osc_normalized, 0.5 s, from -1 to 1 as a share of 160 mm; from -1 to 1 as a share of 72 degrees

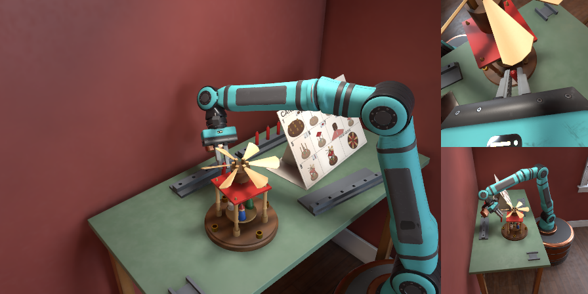R 626 309 166, -59 35 -73, 46 89 6, 13. Camera -178 1022 961, 63 -55 -56, -68 -74 -4

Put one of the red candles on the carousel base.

[-0.017, 0.018, -0.194, -0.002, 0.020, -0.023, 0.82]
